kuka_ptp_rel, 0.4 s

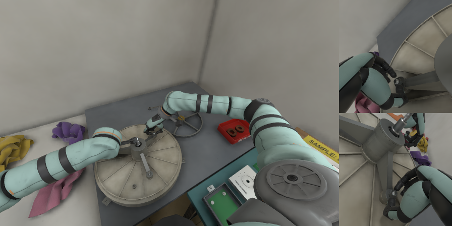R joints 54 64 -56 101 111 -61 -16, 477 -191 67, -1 -1 -100, 33 94 -2, 9, tips 14 24 90, 15 54 92, 5 36 62. L joints 70 25 -70 102 71 -117 132, 476 -6 67, -1 -1 -100, -99 -15 1, 10, tips 14 -23 91, 14 -55 91, 5 -36 62. Torso joints 277. Base. Head -30 38. Camera 116 -44 561, 62 -39 -68, -49 -87 4

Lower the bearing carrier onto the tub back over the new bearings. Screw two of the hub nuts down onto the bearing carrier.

R: PTP_REL {A1 2.93, A2 -5.31, A3 0.45, A4 -10.03, A5 16.62, A6 -16.75, A7 -21.68}
R: GRIP(2.9)
R: SET_thumb({thumb_x 0.5, thumb_y 1.9, thumb_z 0.2})
R: SET_index({index_x 0.3, index_y -1.8, index_z -0.8})
L: PTP_REL {A1 3.79, A2 -6.02, A3 -1.56, A4 -8.10, A5 17.47, A6 -18.79, A7 31.45}
L: GRIP(6.5)
L: SET_thumb({thumb_x 0.0, thumb_y 2.9, thumb_z -0.8})
L: SET_index({index_x 0.7, index_y 5.8, index_z 0.1})
